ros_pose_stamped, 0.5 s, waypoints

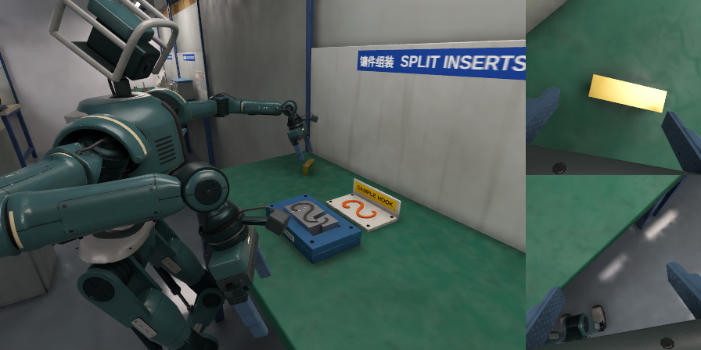R 363 -434 149, 33 -3 -94, -8 -100 0, 108. L 567 432 78, 31 -14 -94, -46 -89 -2, 108. Base. Camera 377 -794 514, 0 92 -39, 100 -2 -5
right_pose: {position: {x: 0.3632, y: -0.4345, z: 0.1491}, orientation: {x: 0.984, y: -0.041, z: 0.170, w: 0.008}}
right_gripper: {position: 0.1078}
left_pose: {position: {x: 0.5665, y: 0.4316, z: 0.0783}, orientation: {x: 0.957, y: -0.234, z: 0.170, w: 0.032}}
left_gripper: {position: 0.1081}
base: {forward: 0.0000, left: 0.0000, turn_left: 0.000}

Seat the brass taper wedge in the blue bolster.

right_pose: {position: {x: 0.3633, y: -0.4344, z: 0.1492}, orientation: {x: 0.984, y: -0.041, z: 0.170, w: 0.008}}
left_pose: {position: {x: 0.5725, y: 0.4127, z: 0.0554}, orientation: {x: 0.955, y: -0.242, z: 0.169, w: 0.033}}
left_gripper: {position: 0.1041}
base: {forward: 0.0000, left: -0.0001, turn_left: 0.000}
